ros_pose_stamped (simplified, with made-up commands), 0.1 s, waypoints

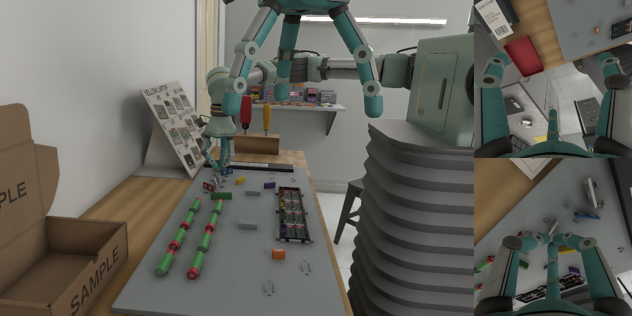R 594 -187 62, 0 0 -100, -92 -39 0, 4, tips 0 -13 143, 8 4 142, -8 4 142. L 425 425 333, 0 0 -100, 17 -99 0, 142, tips 0 82 147, 71 -41 147, -71 -41 147. Base. Camera 450 828 376, 9 -96 -27, -99 -10 3
right_pose: {position: {x: 0.5936, y: -0.1871, z: 0.0619}, orientation: {x: 0.834, y: -0.552, z: 0.000, w: 0.002}}
right_gripper: {position: 0.0043}
right_thumb: {thumb_x: 0.0000, thumb_y: -0.0134, thumb_z: 0.1433}
right_index: {index_x: 0.0076, index_y: 0.0038, index_z: 0.1424}
right_middle: {middle_x: -0.0076, middle_y: 0.0039, middle_z: 0.1424}
left_pose: {position: {x: 0.4255, y: 0.4252, z: 0.3326}, orientation: {x: -0.996, y: -0.084, z: 0.001, w: 0.002}}
left_gripper: {position: 0.1421}
left_thumb: {thumb_x: 0.0000, thumb_y: 0.0820, thumb_z: 0.1466}
left_index: {index_x: 0.0711, index_y: -0.0410, index_z: 0.1465}
left_middle: {middle_x: -0.0711, middle_y: -0.0410, middle_z: 0.1465}
base: {forward: 0.0000, left: 0.0000, turn_left: 0.000}

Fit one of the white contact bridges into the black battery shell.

right_pose: {position: {x: 0.5924, y: -0.1879, z: 0.0636}, orientation: {x: 0.830, y: -0.558, z: -0.001, w: 0.003}}
right_gripper: {position: 0.0217}
right_thumb: {thumb_x: 0.0000, thumb_y: -0.0192, thumb_z: 0.1465}
right_index: {index_x: 0.0167, index_y: 0.0094, index_z: 0.1463}
right_middle: {middle_x: -0.0166, middle_y: 0.0094, middle_z: 0.1463}
left_pose: {position: {x: 0.4243, y: 0.4247, z: 0.3339}, orientation: {x: -0.996, y: -0.084, z: 0.001, w: 0.002}}
base: {forward: -0.0001, left: 0.0002, turn_left: 0.000}
